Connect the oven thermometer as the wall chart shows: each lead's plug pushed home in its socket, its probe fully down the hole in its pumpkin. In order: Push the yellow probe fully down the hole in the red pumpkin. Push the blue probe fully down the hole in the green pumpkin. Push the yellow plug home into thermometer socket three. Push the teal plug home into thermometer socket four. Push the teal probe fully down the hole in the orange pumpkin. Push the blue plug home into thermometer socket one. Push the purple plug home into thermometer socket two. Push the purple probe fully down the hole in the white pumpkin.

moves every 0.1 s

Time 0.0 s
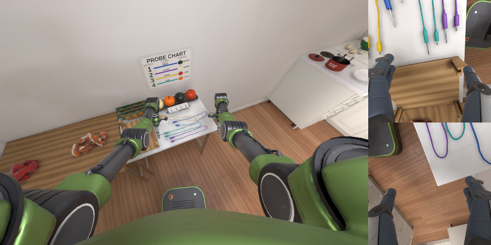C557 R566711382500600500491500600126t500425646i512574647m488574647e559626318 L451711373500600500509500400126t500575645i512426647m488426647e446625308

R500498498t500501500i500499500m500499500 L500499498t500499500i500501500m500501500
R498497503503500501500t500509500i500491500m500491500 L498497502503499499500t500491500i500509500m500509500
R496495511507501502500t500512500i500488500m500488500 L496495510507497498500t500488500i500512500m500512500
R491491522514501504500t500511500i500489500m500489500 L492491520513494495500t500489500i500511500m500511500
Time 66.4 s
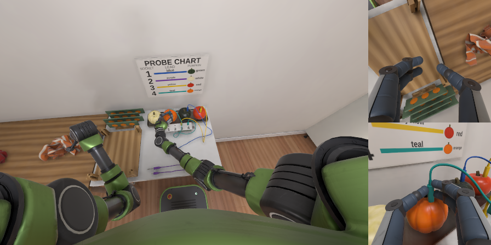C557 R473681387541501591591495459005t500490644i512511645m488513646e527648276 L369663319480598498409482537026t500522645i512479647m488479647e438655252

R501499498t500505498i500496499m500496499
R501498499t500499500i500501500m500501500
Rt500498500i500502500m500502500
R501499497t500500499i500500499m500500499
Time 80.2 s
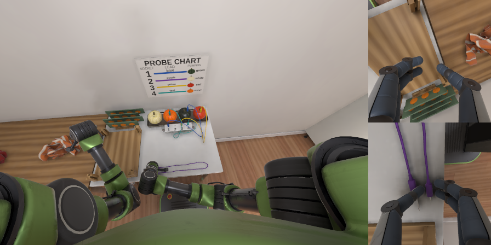C557 R457705288497600503511503401016t500483645i512516647m488517647e545655252 L369663319480598498409482537026t500522645i512479647m488479647e438655251

Rt500505500i500494500m500494500
R501503500t500505500m500494500
Rt500503500i500496500
Rt500504498i500498499m500497498
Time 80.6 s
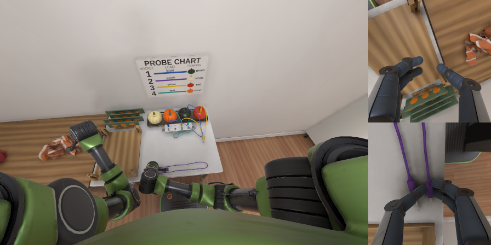C557 R457705288496600502511503401009t500486646i512512647m488513647e545655253 L369663319480598498409482537026t500522645i512479647m488479647e438655251

Rt500510495i500493497m500493496
Rt500516492i500489495m500488494
Rt500516492i500488495m500487495
Rt500515493
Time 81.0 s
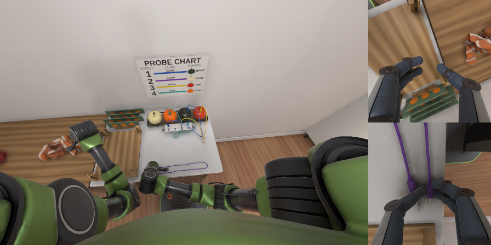C557 R457705288496600502511502401006t500489644i512511645m488512646e545655252 L369663319480598498409482537026t500522645i512479647m488479647e438655251

hold
hold
R502499500503500501500
R503495500506499502500
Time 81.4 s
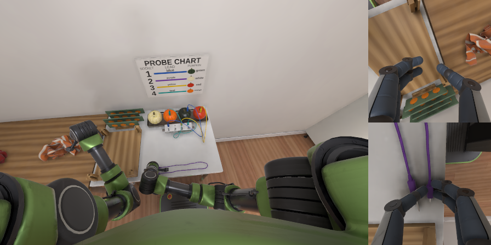C557 R457705288496600504511504401006t500489644i512511646m488512646e546655252 L369663319480598498409482537026t500522645i512479647m488479647e438655251

R505489502511498505500
R508483505517497507500t500509496i500492497m500491496
R512480509525495507500
R515480513531493506500
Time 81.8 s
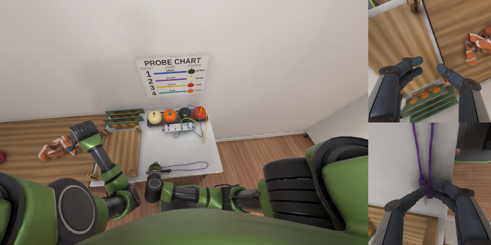C557 R460699291488596527514528405006t500488644i512511646m488512646e553656251 L369663319480598498409482537026t500522645i512479647m488479647e438655251

R517482517535491505500t500510496i500491497
R518484520538489504500t500512495i500490496m500490496
R518486522539487501500t500514494i500488495m500488495
R518488523539486498500
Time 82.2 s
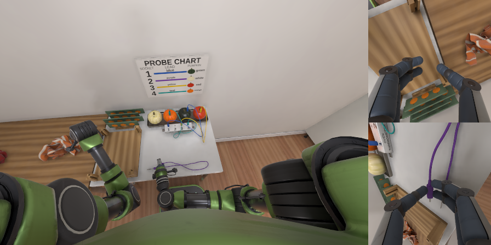C557 R466693300479573564525568431006t500488644i512511646m488512646e566655250 L369663319480598498409482537026t500522645i512479647m488479647e438655251

R518489525538485495500
R519490526538485493500
R519490528537485489500
R519491530536486486500
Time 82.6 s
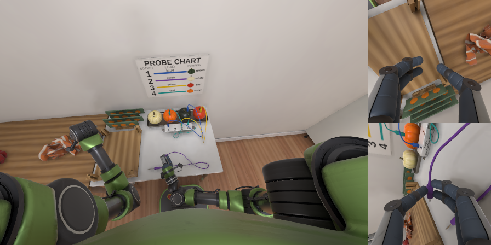C557 R472689311470541586543587474006t500489644i512511646m488512646e576653249 L369663319480598498409482537026t500522645i512479647m488479647e437655251

R519491533534488482500
R519492535532490478500
R518492537528492474500t500511495i500490496m500490496
R517493538525495470500t500509497i500491497m500492497
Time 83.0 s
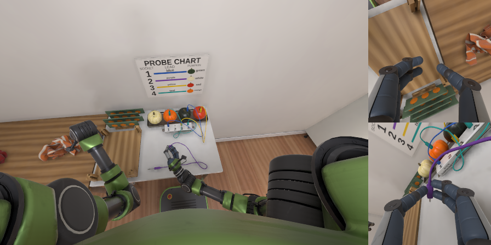C557 R478685324467515593567573512006t500488644i512511646m488512646e578652240 L369663319480598498409482537026t500522645i512479647m488479647e437655251

R515494539522497467500
R514494541520499465500
R512496545518502464500
R511498548517504463500
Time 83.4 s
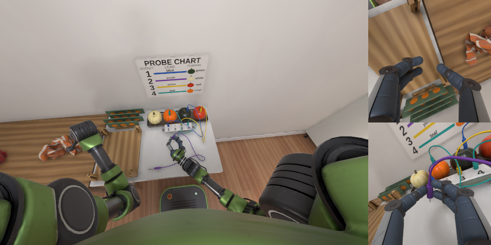C557 R483684340471506596591533525007t500488645i512511646m488512646e572652234 L369663319480598498409482537026t500522645i512479647m488479647e437655251

R507501555515506464500t500510495i500491496m500491496
R505506560512508467500t500512495i500490496m500490496
R501510559507508478500t500514494i500488495m500488495
R498513551502507488500t500514494
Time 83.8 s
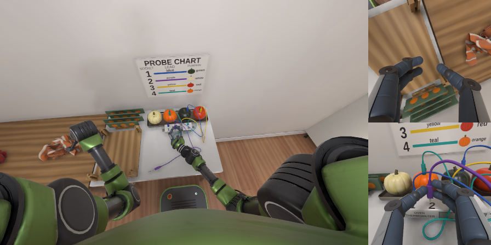C557 R485686361482502598598496518006t500488644i512511646m488512646e561655241 L369663319480598498409482537026t500522645i512479647m488479647e438655251

R496513537499504495500
R496511525498503498500
R498507512
Rt500509497i500491497m500492497
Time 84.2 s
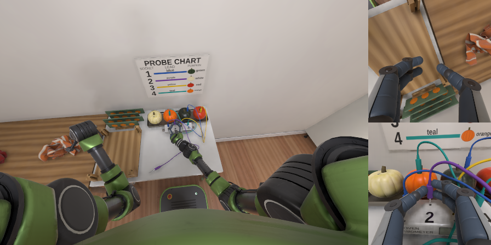C557 R484690370485504599599494515006t500488644i512511646m488512646e555656250 L369663319480598498409482537026t500522645i512479647m488479647e438655251

hold
R500499499
Ri500491496
hold
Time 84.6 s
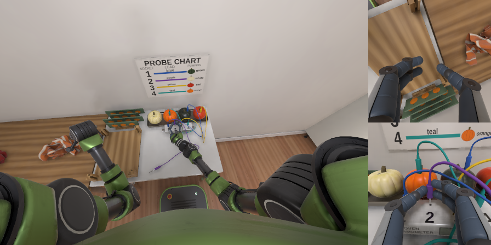C557 R484690370485504599599494515007t500488645i512511646m488512646e554656251 L369663319480598498409482537026t500522645i512479647m488479647e438655251

R501501499
R501502499
R501504499
R501505499
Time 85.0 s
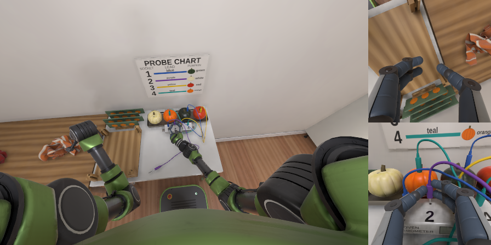C557 R484691370485504599599494515007t500488645i512511646m488512646e554656251 L369663319480598498409482537026t500522645i512479647m488479647e438655251

R501505499
R501505499
R501504499
R501505499t500511495i500492497m500491497
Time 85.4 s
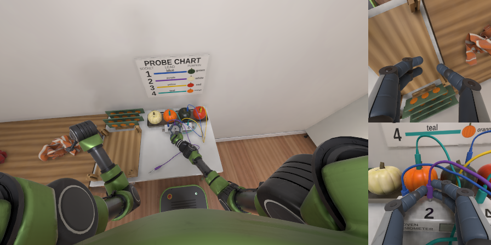C557 R484693370485504599599494515007t500488645i512511646m488512646e554656251 L369663319480598498409482537026t500522645i512479647m488479647e438655251

hold
Rt500512495i500491497
Rt500513494i500490496m500489496
Rt500515493i500488495m500488495
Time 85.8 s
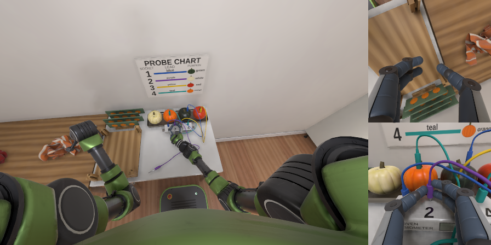C557 R484694370485504599599494515006t500489645i512512646m488512646e553656252 L369663319480598498409482537026t500522645i512479647m488479647e438655251

Rm500487495
Rt500515493
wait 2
R501504499
R501507499
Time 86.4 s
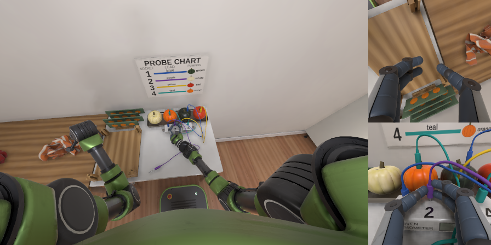C557 R484694370485504599599494515006t500489644i512512646m488512646e553656252 L369663319480598498409482537026t500522645i512479647m488479647e438655251

R501509499
R501510499
R501511499
R501513499
